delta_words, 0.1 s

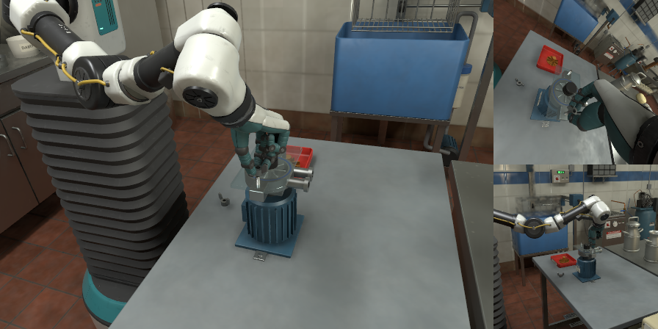R -2 339 535, 0 100 0, 64 0 77, 10, tips 15 34 124, 23 58 125, 6 60 126, -10 43 56, -22 42 51. Base. Camera 552, -3 53 85, 100 6 0

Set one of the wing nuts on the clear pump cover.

R left 1 down 3 close 10t499510497i499497499m500492496r500499500l501500500 B500500500
